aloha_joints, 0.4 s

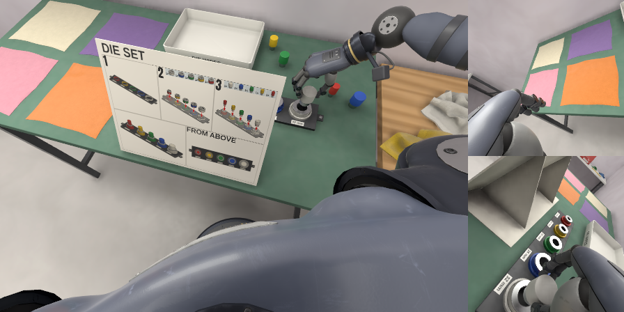R joints 56 88 -72 109 114 -49 -54, 420 -364 99, 0 0 -100, 48 88 0, 34, tips 15 22 124, 24 71 125, 6 71 125, -10 43 56, -22 42 51. L joints 32 79 3 113 79 -93 22, 455 435 333, 0 0 -100, -100 0 0, 96, tips 15 12 123, 21 -106 124, 4 -106 125, -13 -107 122, -28 -104 102. Torso joints 737. Base. Head -20 66. Camera 107 -21 575, 38 -14 -91, -34 -94 0
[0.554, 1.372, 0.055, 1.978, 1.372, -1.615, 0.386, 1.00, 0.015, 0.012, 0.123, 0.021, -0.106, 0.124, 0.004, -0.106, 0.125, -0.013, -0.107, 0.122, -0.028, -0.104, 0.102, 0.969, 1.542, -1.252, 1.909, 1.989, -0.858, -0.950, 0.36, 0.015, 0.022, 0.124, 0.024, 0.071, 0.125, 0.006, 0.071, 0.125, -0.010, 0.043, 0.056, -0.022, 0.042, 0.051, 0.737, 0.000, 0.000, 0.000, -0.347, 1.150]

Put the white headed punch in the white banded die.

[0.545, 1.372, 0.064, 1.979, 1.373, -1.615, 0.385, 1.00, 0.015, 0.012, 0.123, 0.021, -0.106, 0.124, 0.004, -0.106, 0.125, -0.013, -0.107, 0.122, -0.028, -0.104, 0.102, 0.957, 1.534, -1.258, 1.906, 1.982, -0.840, -0.952, 0.21, 0.017, 0.044, 0.118, 0.022, 0.059, 0.122, 0.006, 0.060, 0.121, -0.011, 0.043, 0.056, -0.021, 0.041, 0.051, 0.737, 0.000, 0.000, 0.000, -0.347, 1.149]
